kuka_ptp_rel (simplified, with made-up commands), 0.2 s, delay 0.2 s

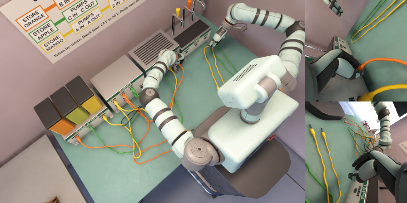R joints 44 84 -28 106 144 -84 -40, 450 -300 148, 11 1 -99, 1 100 2, 20, tips 12 23 104, 18 55 105, 4 55 105. L joints 97 21 -91 65 124 -43 -26, 547 -118 49, 12 -1 -99, -3 100 -1, 11, tips 13 -26 105, 17 -49 105, 4 -50 106. Torso joints 211. Base. Camera 49 362 1104, 36 -17 -92, -64 -76 -10

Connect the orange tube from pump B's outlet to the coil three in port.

R: PTP_REL {A1 -0.09, A2 0.04, A3 0.03, A4 0.07, A5 -0.03, A6 0.07, A7 -0.03}
R: GRIP(19.8)
L: PTP_REL {A1 0.37, A2 0.19, A3 -0.65, A4 0.58, A5 0.46, A6 0.49, A7 -0.20}
L: GRIP(18.9)
L: SET_thumb({thumb_x 0.1, thumb_y 4.2, thumb_z 0.3})
L: SET_index({index_x 0.0, index_y -4.3, index_z 0.1})
L: SET_middle({middle_x 0.0, middle_y -4.3, middle_z 0.1})
